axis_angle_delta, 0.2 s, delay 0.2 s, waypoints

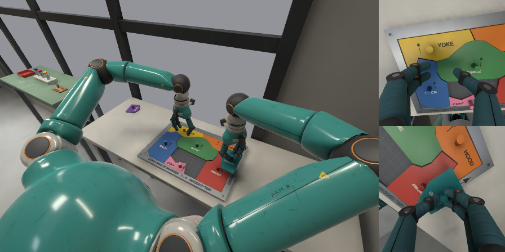R 448 -204 79, 3 -5 -100, 83 -56 5, 4, tips 0 -11 145, 12 11 146, -12 9 147. L 497 45 66, 2 2 -100, -18 -98 -2, 44, tips 0 31 146, 12 -30 146, -12 -29 147. Base. Camera 12 -284 597, 64 39 -66, 50 -86 -2

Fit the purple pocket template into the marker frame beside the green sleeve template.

right position: -4.7 10.0 0.0; rotation: 0.71 0.55 0.44 0.5; gripper: 0.0; thumb: 0.0 0.3 -0.1; index: 0.0 -0.2 -0.1; middle: 0.0 -0.2 -0.1
left position: 1.9 12.7 0.0; rotation: 0.06 0.09 -0.99 2.5; gripper: 4.4; thumb: 0.0 0.0 0.0; index: 0.0 0.1 0.1; middle: 0.0 0.0 0.0
base: -0.1 0.0 0.0
